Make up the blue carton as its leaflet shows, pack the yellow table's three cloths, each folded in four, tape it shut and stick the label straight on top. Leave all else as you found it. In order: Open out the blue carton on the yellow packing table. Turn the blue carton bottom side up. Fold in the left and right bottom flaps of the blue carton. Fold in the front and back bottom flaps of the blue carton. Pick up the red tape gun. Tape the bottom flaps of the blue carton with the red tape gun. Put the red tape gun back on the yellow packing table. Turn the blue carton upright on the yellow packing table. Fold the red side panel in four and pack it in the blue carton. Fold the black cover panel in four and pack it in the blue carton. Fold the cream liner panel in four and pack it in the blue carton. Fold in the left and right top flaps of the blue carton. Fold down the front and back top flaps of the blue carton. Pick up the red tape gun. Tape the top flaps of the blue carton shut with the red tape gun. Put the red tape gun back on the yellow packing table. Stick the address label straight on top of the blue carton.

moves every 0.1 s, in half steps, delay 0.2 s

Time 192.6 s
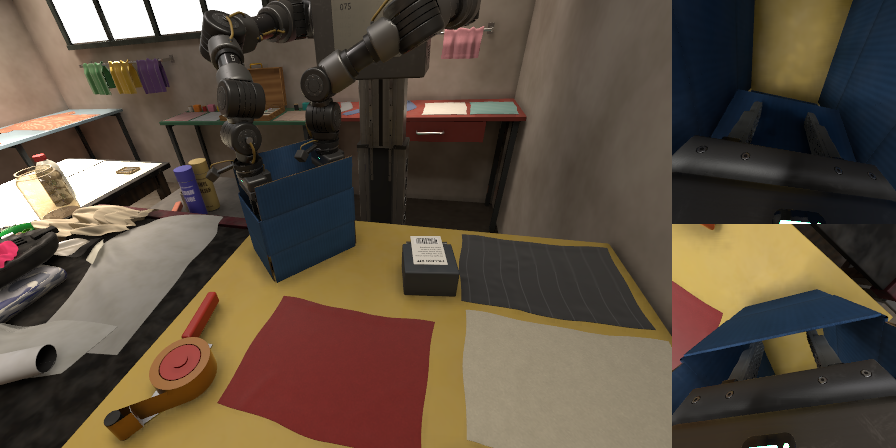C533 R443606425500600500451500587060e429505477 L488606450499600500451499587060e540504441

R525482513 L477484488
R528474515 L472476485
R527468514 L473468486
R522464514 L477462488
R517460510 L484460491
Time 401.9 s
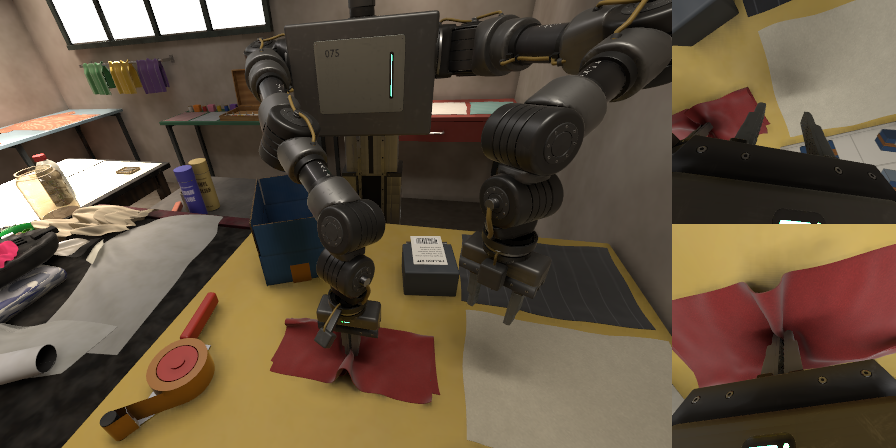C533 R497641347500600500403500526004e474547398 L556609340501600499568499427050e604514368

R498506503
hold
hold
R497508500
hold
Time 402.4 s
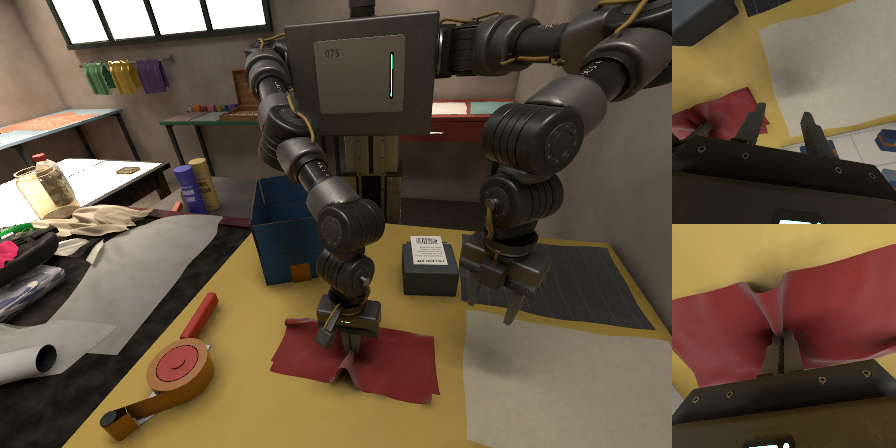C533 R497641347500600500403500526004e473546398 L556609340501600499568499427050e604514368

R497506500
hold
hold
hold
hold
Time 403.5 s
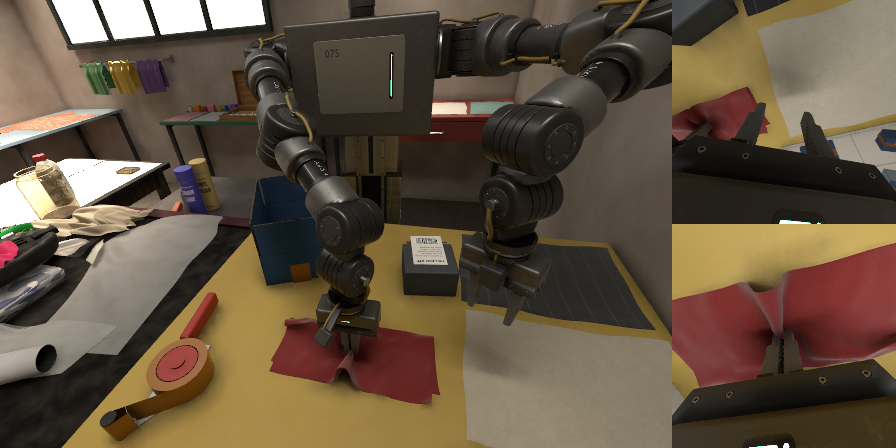C533 R496640347500600500403500526004e472545397 L556609340501600500568499427050e604514368

R498468499
R499468502
R500468500
R499472502
R499482502
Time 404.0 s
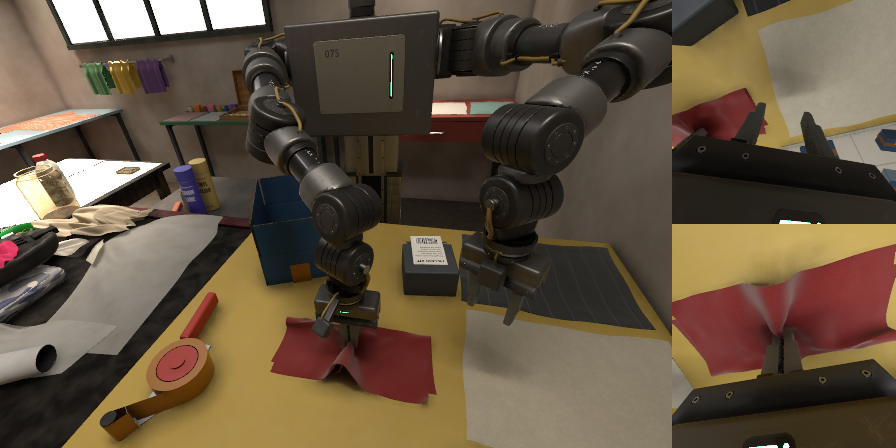C533 R496633347500600500403500526004e467540395 L556609340501600500568499427050e604514368

hold
R502500501
hold
hold
hold
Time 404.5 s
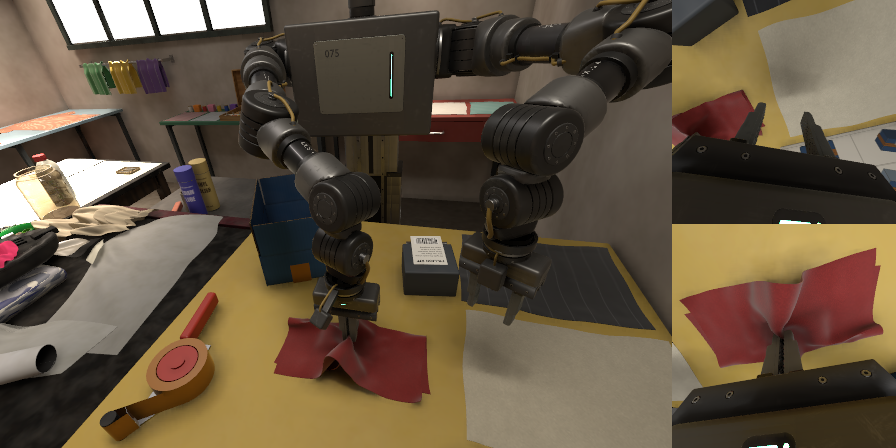C533 R496630347500600500403500526004e466538395 L556609340501600500568499427050e604514368

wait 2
R500488500
R500474500
R499466502
R499468502
R499470502
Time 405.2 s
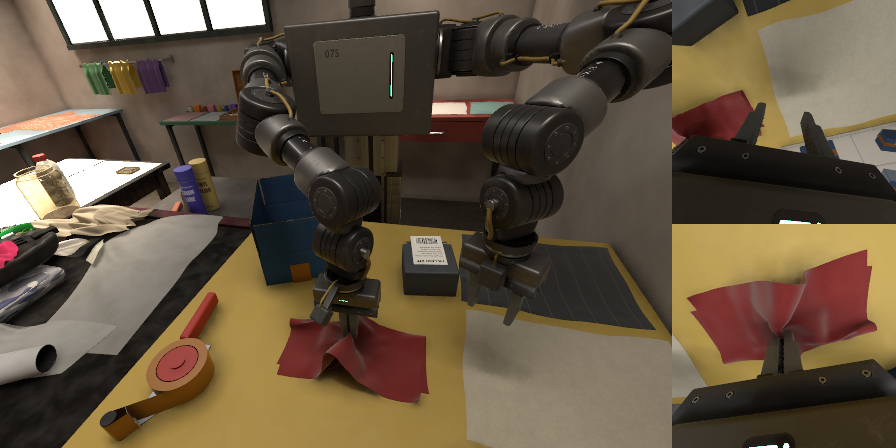C533 R496626347500600500403500526004e464535394 L556609340501600500568499427050e604514368

R500468500e493468495
R499468502
R499468502
R499470502
R500472500
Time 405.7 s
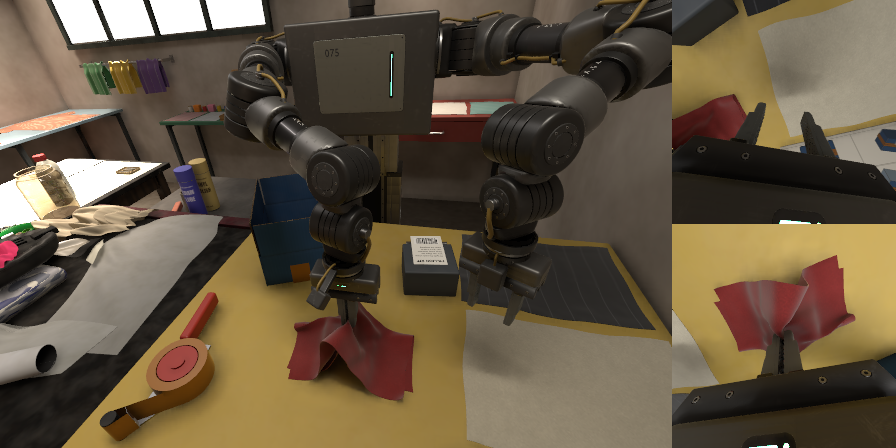C533 R496618347500600500403500526004e462528393 L556609340501600500568499427050e603514368

R500482500e498480499
hold
R499498502
hold
hold
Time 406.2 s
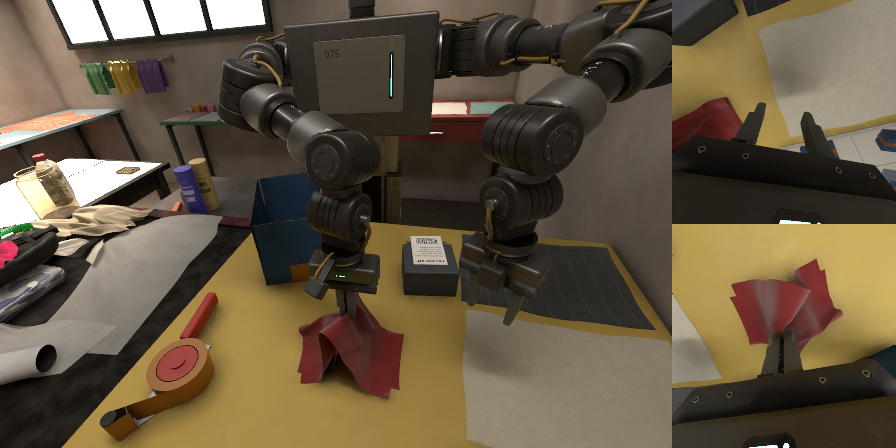C533 R496614347500600500403500526004e461525393 L556609340501600500568499427050e604514368

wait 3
R502496501 L500496500
R500486500e500488500 L500488500e498488499
R500474500e500474500 L500474500e498474499
R499460502e498462499 L499460502e498462499
R500450503e497454500 L499450502e500454500
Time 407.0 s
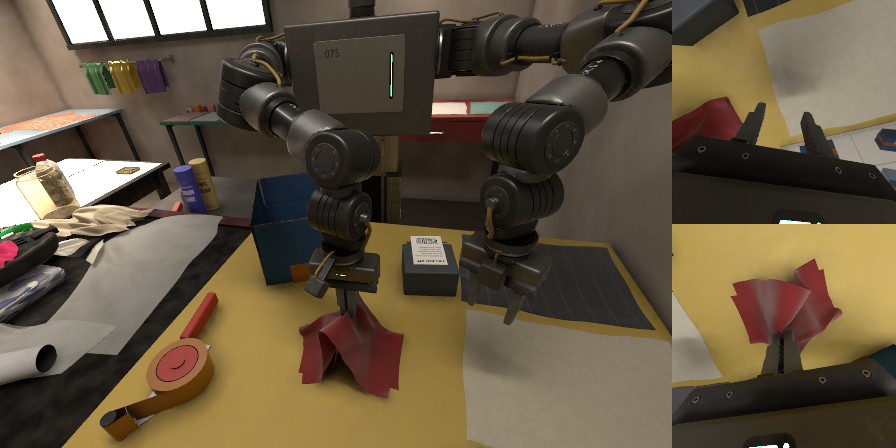C533 R496612347500600500403500526004e461522393 L556608340501600500568499427050e604512368

R500448500e497452500 L499448502e500452500
R500460500e500462500 L502460501e498460499
R500462500e500462500 L500462500e498464499
R500462500e500462500 L501462498e498464499
R500462500e500462500 L500462500e498464499
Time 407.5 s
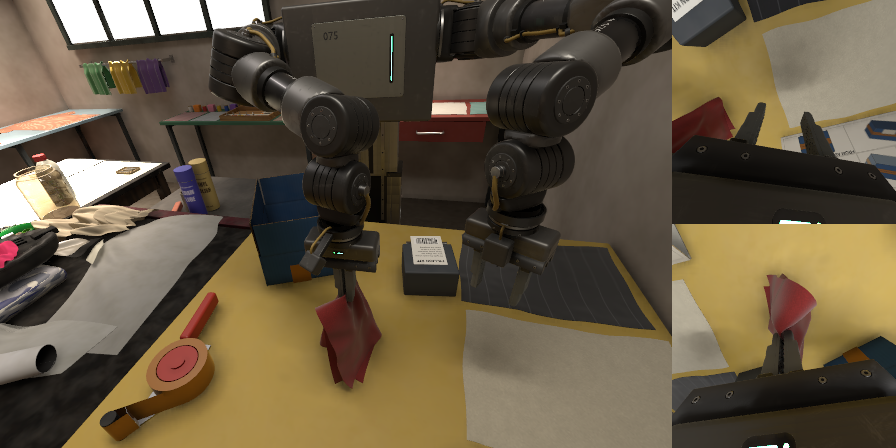C533 R496600347500600500403500526004e461512393 L556595340501600500568499427050e604501368

R499468502e500466500 L502466501e498466499
R499464502e500464500 L499464502e498464499
R500456500e500458500 L500456500e498458499
R500454500e500456500 L500456500e498458499
R500454500e500454500 L500454500e498454499
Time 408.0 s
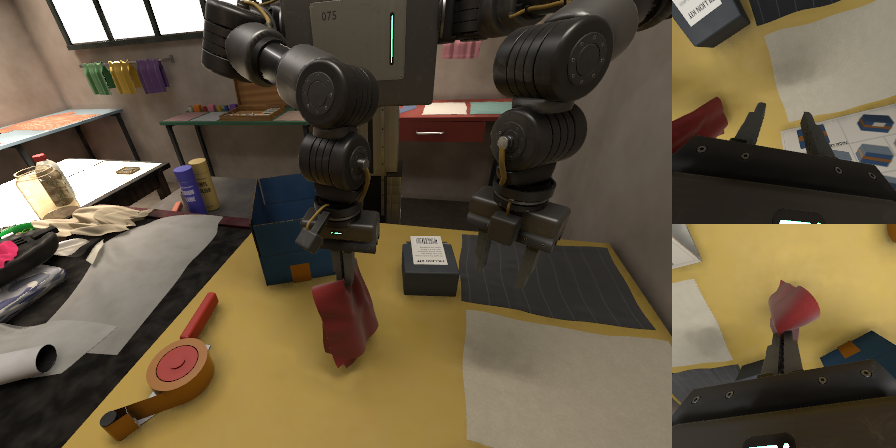C533 R496591347500600500403500526004e461502393 L556587340501600500568499427050e604491368

R499458502e500456500 L499456502e498458499
R500456500e500456500 L499456502e498456499
R500460500e500460500 L500460500e498460499
R500470500e500466500 L500470500e497466498
R500484500e503482500 L500484500e497480498
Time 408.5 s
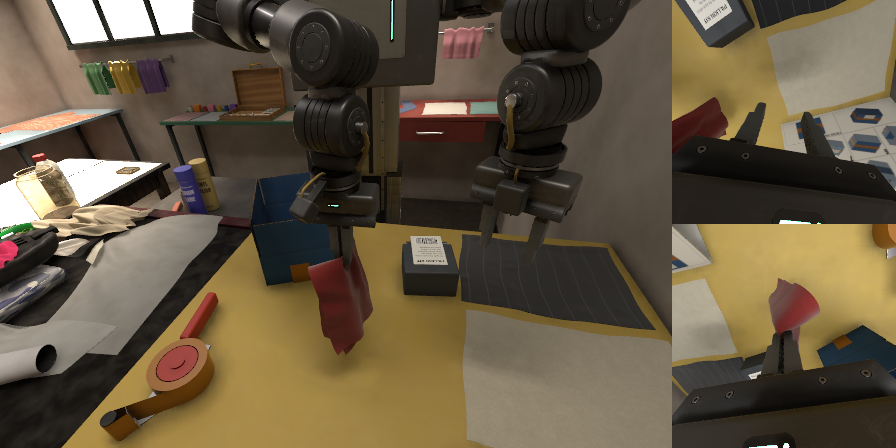C533 R496580347500600500403500526004e461490393 L556575340501600500568499427050e604480368

Re503492500
Re500498500 Le498500499
R500500500
hold
hold
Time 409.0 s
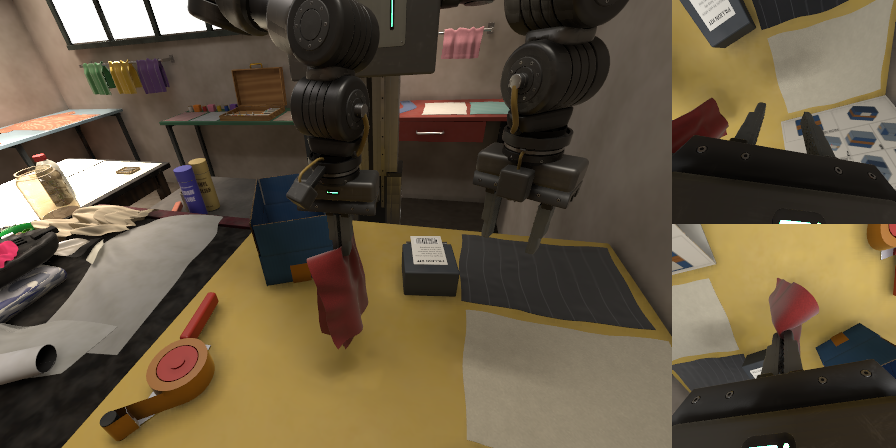C533 R496577347500600500403500526004e461488393 L556573340501600500568499427050e603477368

hold
hold
hold
hold
hold
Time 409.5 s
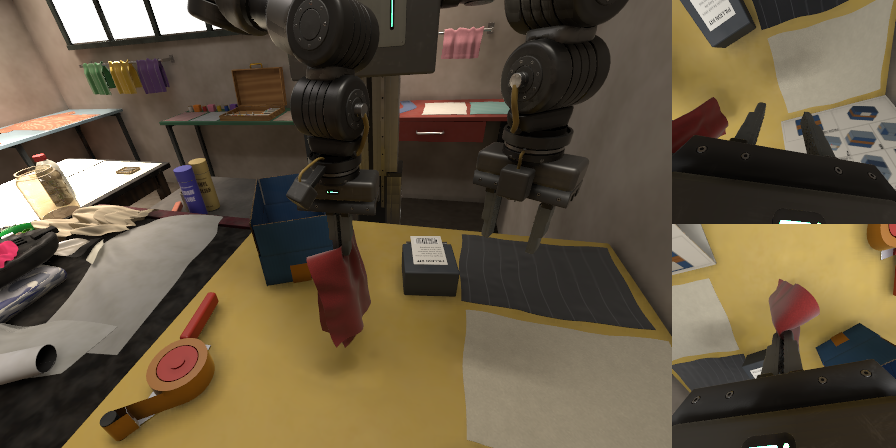C533 R496577347500600500403500526004e461488393 L556572340501600500568499427050e603477368

hold
hold
hold
hold
hold
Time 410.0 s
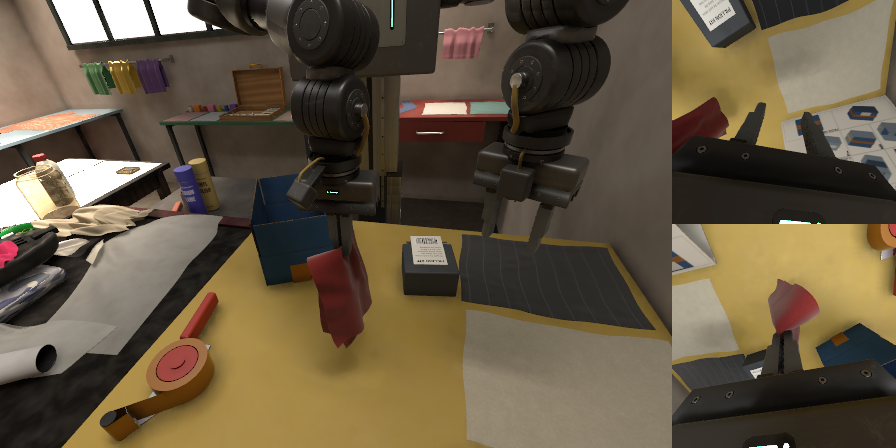C533 R496577347500600500403500526004e461488393 L556572340501600500568499427050e603477368

hold
hold
hold
hold
hold
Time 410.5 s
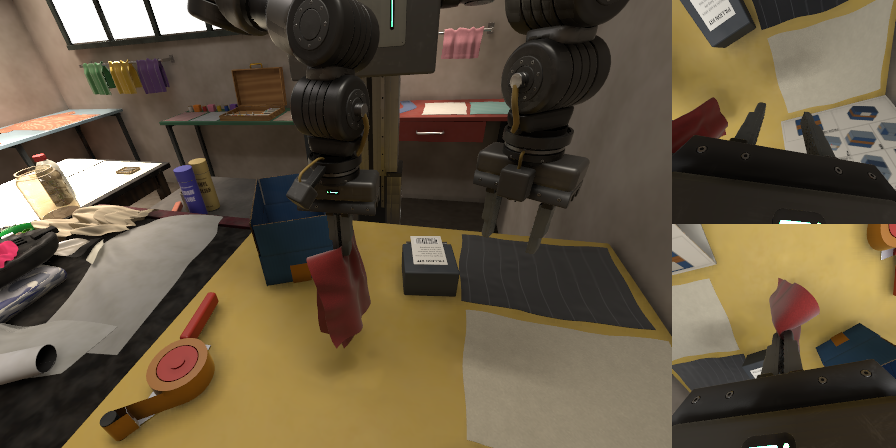C533 R496577347500600500403500526004e461488393 L556572340501600500568499427050e603477368

hold
hold
R480484503497510500500
R462468505496520502500
R449460505496526502500e443460501
R449462505496526502500e452452502
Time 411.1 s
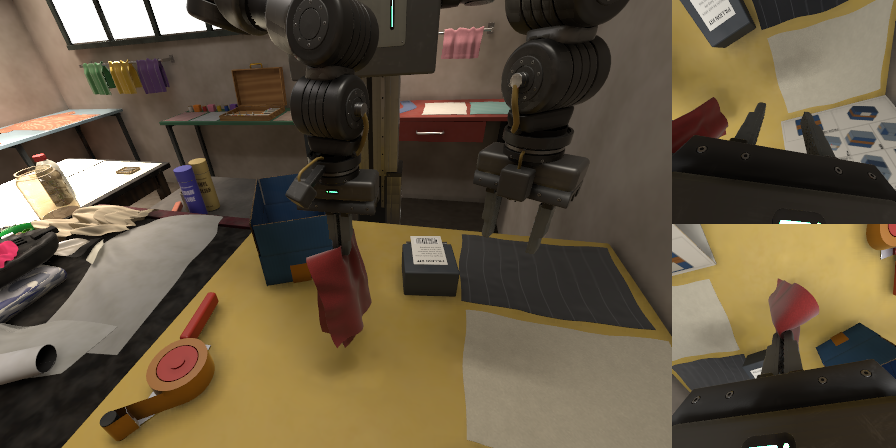C533 R494575347499600499405500530004e456486392 L557572340500600500568499427050e603477368

R449462505498526503500e453454503
R452462505498526503500e459458505
R455462505498526503500e460454508
R452462505496526502500e460462508
R449462505496526502500e459466510
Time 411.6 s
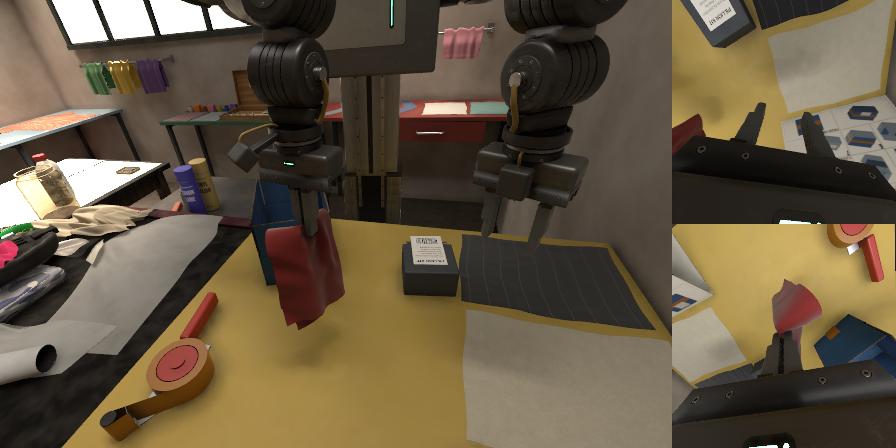C533 R481566348496600496414499552004e444474393 L556572340501600500568499427050e603477368

R449462505496526502500e466464510
R449462505497526505500e468458514
R452462505497526505500e471464513
R454462506498526503500e472462515 L502500501
R452462505496526502500e473456517
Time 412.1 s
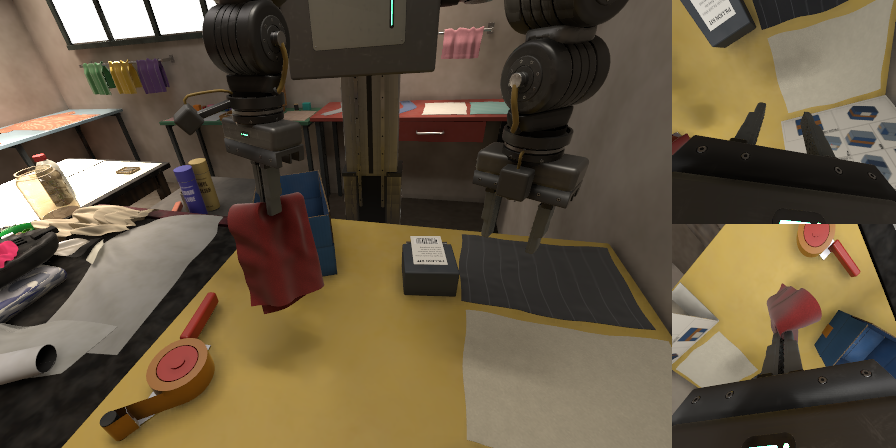C533 R468555350492599493430499572004e434465396 L556572340501600500568499427050e603477368

R452462505496526502500
R455464505496524502500
R470476503499516502500
hold
hold
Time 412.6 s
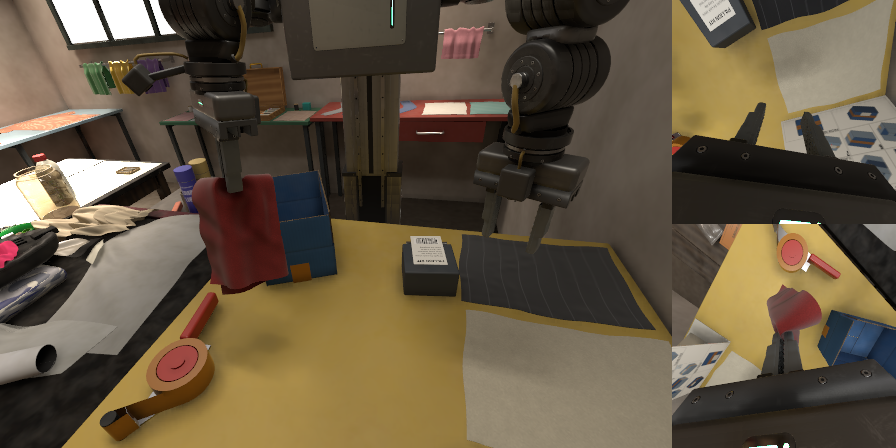C533 R457546351489599492446501584004e427457400 L556572340501600500568499427050e603477368

hold
hold
hold
hold
hold
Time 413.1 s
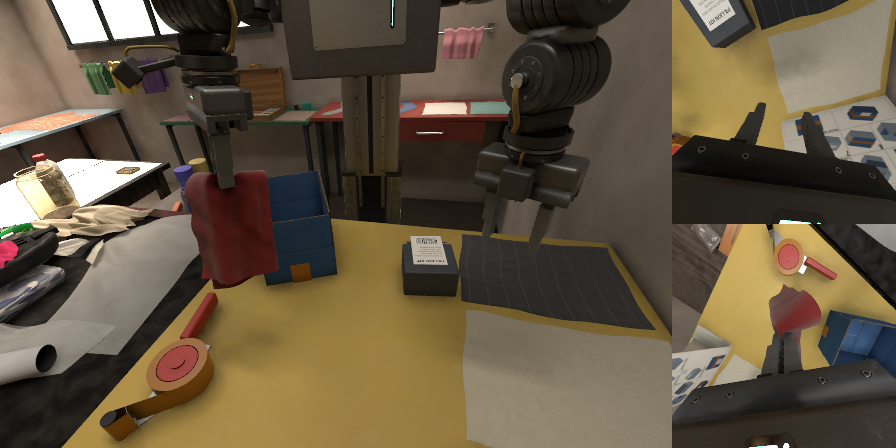C533 R457546350489599493447500585004e428457400 L556572340501600500568499427050e603477368

hold
hold
hold
hold
R499498502
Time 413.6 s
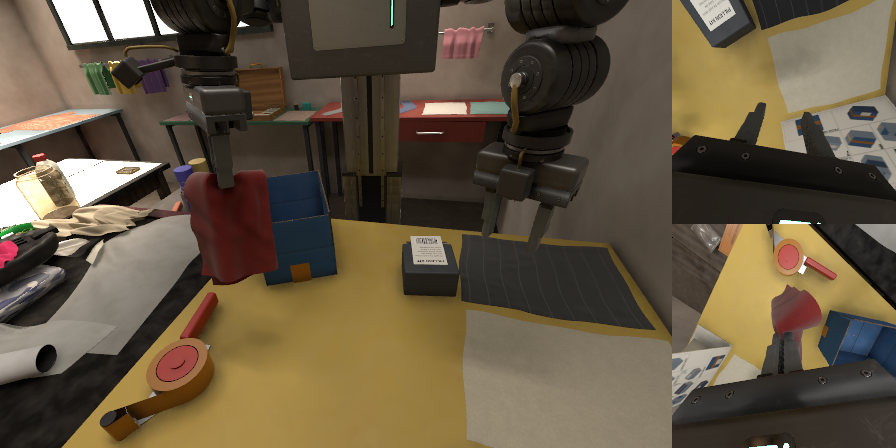C533 R457546351489599493447500584004e428457400 L556572340501600500568499427050e603477368

hold
hold
B500500497
R500500500 B499500491
B498500482
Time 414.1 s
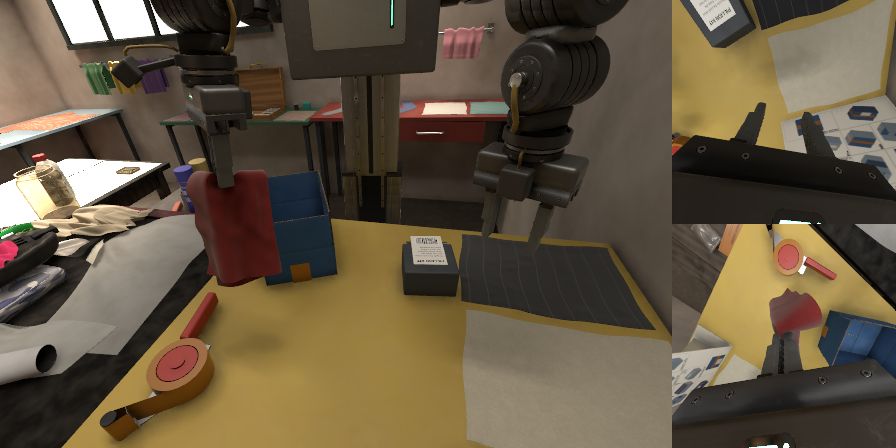C533 R456546351489599493447500584004e427457400 L556572340501600500568499427050e603477368

B498500473
R495500504 L494498501 B497500465
B496500458
R496500502 B496500451
B496500444
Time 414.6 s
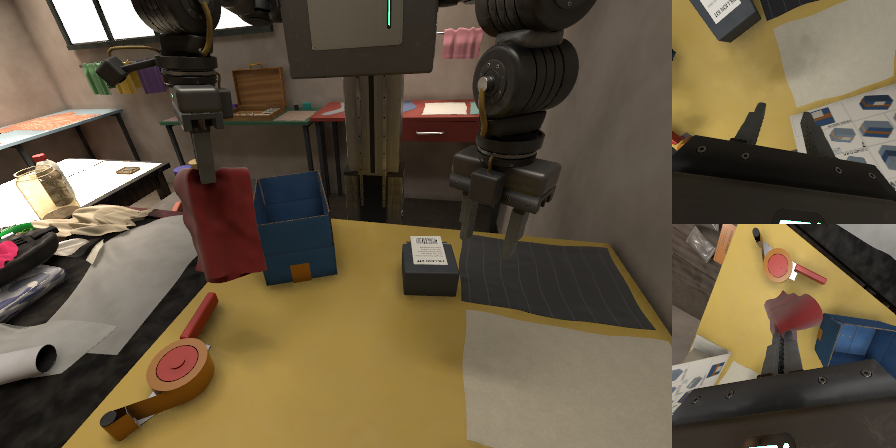C533 R444546358488599494454500589004e418457412 L543572338500600500561499421050e590477361

R499498502 L499500502 B495500438
B494500433
B494500427
L498498503 B493500423
R498500503 B493501420
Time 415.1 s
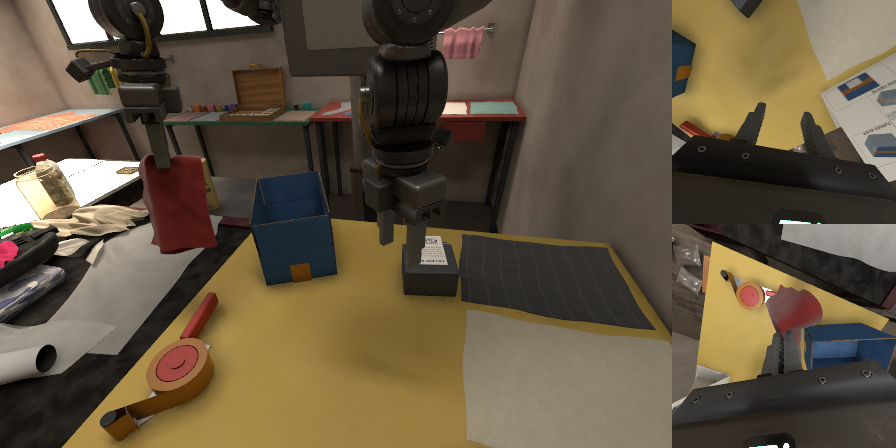C533 R417546381487599497475500597003e404457440 L509573339500600500542499409050e558477351

B493501417
B493501417
B493501415
B493501417
B493501418
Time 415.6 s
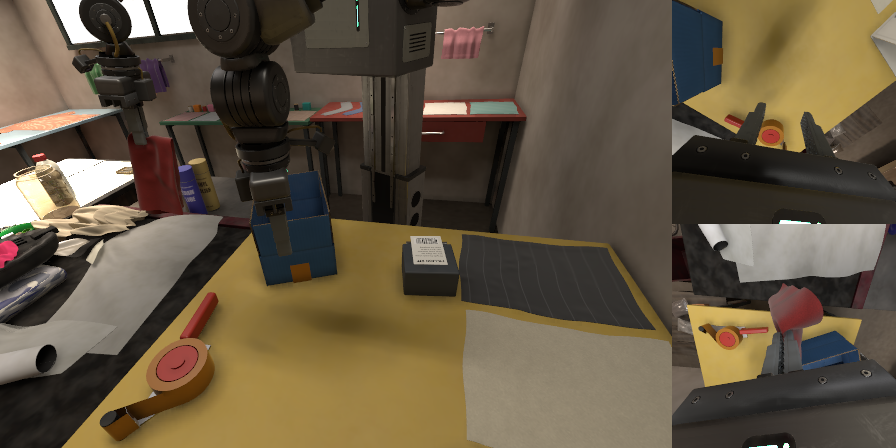C533 R390546420487599501506500600003e395457482 L465573353500600499513499401050e515477349

B493501419
B493501421
R502498501 B494501427
B494501430
B495500436
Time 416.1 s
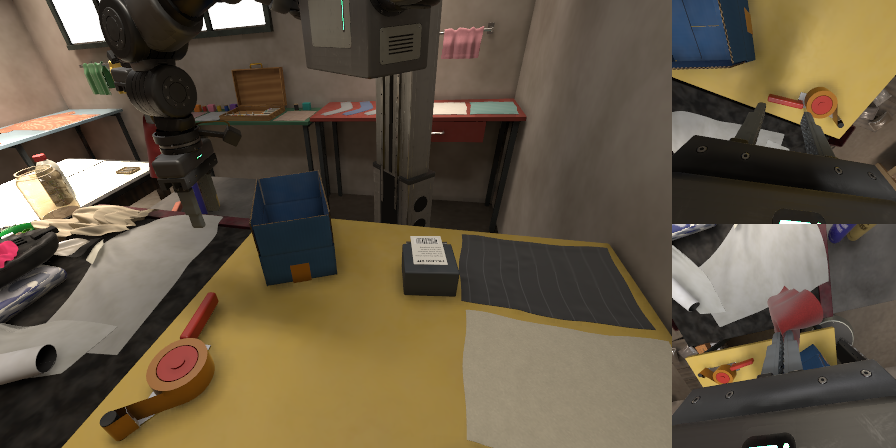C533 R376546466488599504535500594003e399457522 L428572379500600499483499401050e475477360

B495500442
B496500448
R502500497 B496500456
L502500497 B497500463
B498500471
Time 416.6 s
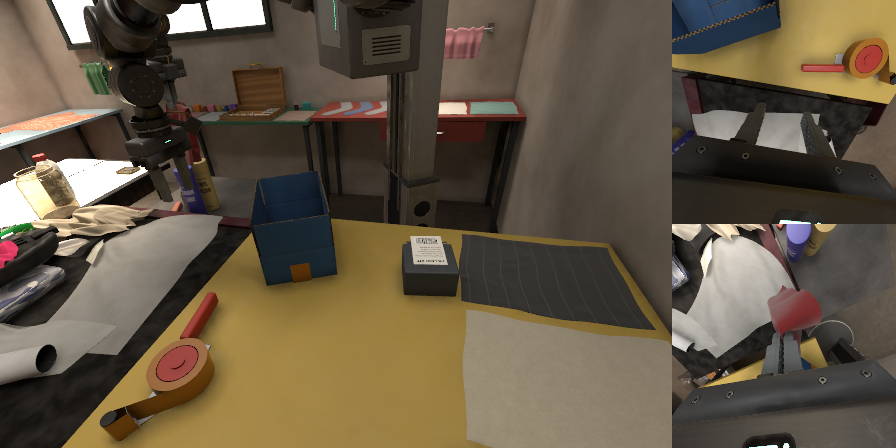C533 R375546500489599507555500584003e409457549 L407572405500600499462499408050e450477375

R500498497 B499500478
B499500487
R500500497 L502500497 B497500495
B489500500
L504498498500500500500 B475500501
